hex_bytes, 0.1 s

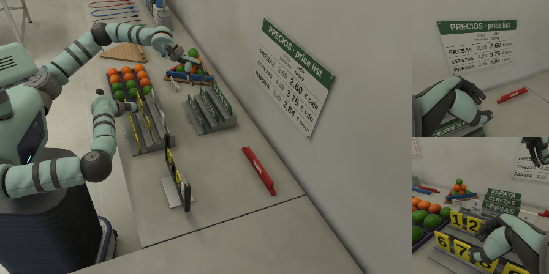R -286 823 985, -22 78 58, 94 0 35, 24, tips 13 21 104, 18 57 105, 3 57 105. L -1 648 955, 23 77 -60, -93 0 -36, 24, tips 13 -21 104, 18 -58 106, 3 -57 105. Base. Camera 922, 3 70 71, 100 -5 0

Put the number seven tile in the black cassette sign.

82080486B82B7F97FED2A800800800800800800800800800800800800800800800B47800800800800800800800800800800800800
